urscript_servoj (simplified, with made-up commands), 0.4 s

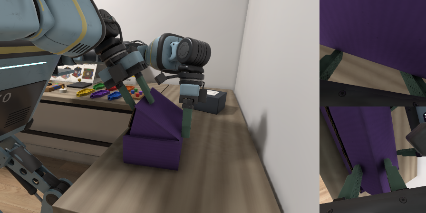R joints 141 16 -94 104 75 -84 -2, 547 -3 934, 52 2 -85, 85 4 52, 40. L joints 124 8 -80 50 93 -87 -134, 666 32 861, 2 -25 -97, -5 97 -25, 104. Torso joints 292. Base. Camera 708 -478 1096, -22 92 -32, 97 24 4
right: servoj([2.4695, 0.2741, -1.6429, 1.8204, 1.3064, -1.4724, -0.0429])
right: rq_move(161)
left: servoj([2.1573, 0.1332, -1.3952, 0.8786, 1.6258, -1.5120, -2.3462])
left: rq_move(15)
set_torso([0.292])
set_base([0.000, 0.000, 0.0000])

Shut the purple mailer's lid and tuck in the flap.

right: servoj([2.4514, 0.2720, -1.6790, 1.8313, 1.2746, -1.4439, -0.0162])
right: rq_move(163)
left: servoj([2.1553, 0.1300, -1.3952, 0.8725, 1.6283, -1.5143, -2.3575])
set_torso([0.293])
